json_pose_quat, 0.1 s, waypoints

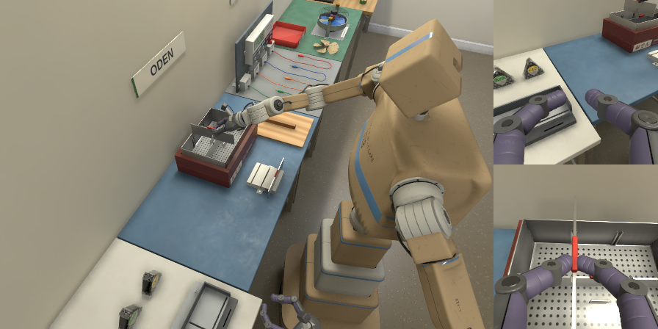R 631 -245 210, 76 -20 -62, -26 -97 0, 0, tips 0 -9 144, 0 6 145. L 340 430 259, 72 -60 -34, -64 -77 0, 18, tips 0 18 146, 0 -17 146. Base. Camera 367 724 1150, 9 -64 -76, -99 -14 1
{"right": {"position": [0.631, -0.245, 0.210], "rotation": [0.058, 0.892, -0.117, 0.433], "gripper": 0.000, "thumb": [0.000, -0.009, 0.144], "index": [0.000, 0.006, 0.145]}, "left": {"position": [0.340, 0.430, 0.259], "rotation": [0.195, 0.769, -0.279, 0.541], "gripper": 0.018, "thumb": [0.000, 0.018, 0.146], "index": [0.000, -0.017, 0.146]}, "base": [0.000, 0.000, 0.000]}

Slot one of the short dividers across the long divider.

{"right": {"position": [0.632, -0.245, 0.200], "rotation": [0.057, 0.892, -0.119, 0.433], "thumb": [0.000, 0.016, 0.129], "index": [0.000, -0.030, 0.118]}, "left": {"rotation": [0.195, 0.770, -0.278, 0.540], "gripper": 0.017, "index": [0.000, -0.016, 0.146]}, "base": [0.000, 0.000, -0.001]}
